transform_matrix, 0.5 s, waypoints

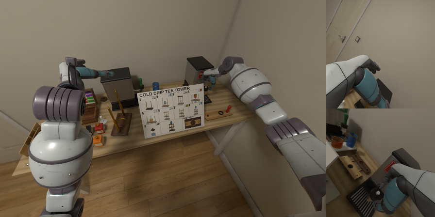R 891 -413 164, 5 -7 -100, 89 45 1, 29, tips 22 24 153, 22 91 154, 9 55 79. L 641 219 470, 85 -40 -34, -46 -88 -11, 119, tips 21 13 152, 30 -130 154, 6 -130 154. Base. Camera 162 -8 719, 68 -7 -73, -10 -100 0
right matrix: -0.446 0.894 0.045 0.891 0.891 0.448 -0.069 -0.413 -0.082 0.010 -0.997 0.164; gripper: 0.029; thumb: 0.022 0.024 0.153; index: 0.022 0.091 0.154; middle: 0.009 0.055 0.079
left matrix: 0.249 -0.460 0.852 0.641 -0.252 -0.880 -0.402 0.219 0.935 -0.114 -0.335 0.470; gripper: 0.119; thumb: 0.021 0.013 0.152; index: 0.030 -0.130 0.154; middle: 0.006 -0.130 0.154
base: 0.000 0.000 0.000

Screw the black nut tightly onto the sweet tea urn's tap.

right matrix: -0.614 0.779 0.127 0.877 0.763 0.627 -0.155 -0.420 -0.201 0.002 -0.980 0.176; gripper: 0.030; thumb: 0.022 0.023 0.153; index: 0.022 0.092 0.154; middle: 0.009 0.054 0.092
left matrix: 0.250 -0.461 0.852 0.641 -0.252 -0.880 -0.402 0.219 0.935 -0.114 -0.336 0.470
